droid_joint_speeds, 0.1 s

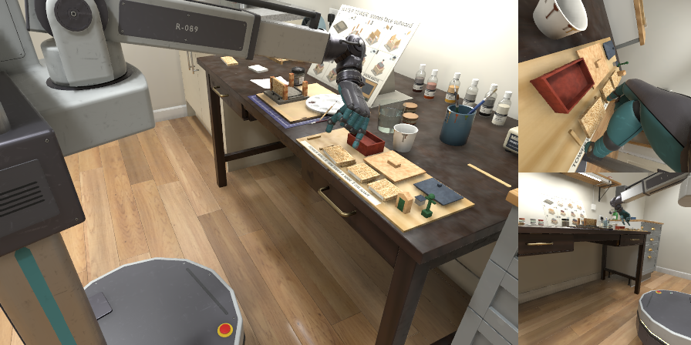R joints 14 76 178 -38 -100 77, 563 -246 819, -49 12 -87, -17 -98 -4, 56, tips 15 -4 122, 15 99 120, 6 36 87, -8 32 78, -18 33 70. Torso joints 667. Base. Camera -150 -777 1267, 53 65 -54, 77 -64 -2

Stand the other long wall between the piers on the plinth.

[0.12, -0.02, 0.042, -0.02, -0.13, 0.04, 0.39, 0.000, 0.000, 0.000, 0.000, 0.000, 0.000, 0.000, 0.000, 0.000, 0.000, 0.000, 0.000, 0.000, 0.000, 0.000, 0.000, 0.000, 0.000, 0.00]
